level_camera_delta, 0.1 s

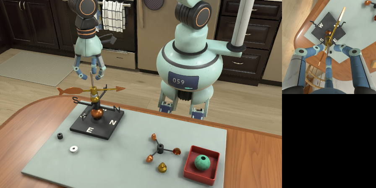R -181 473 774, -1 100 -1, -4 -1 -100, 35, tips 0 -26 147, 21 11 146, -24 13 146. Base. Camera 720, 0 59 81, 100 1 0

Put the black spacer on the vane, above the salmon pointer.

R494463496500500500509t500495500i506504500m498502500 B500500500
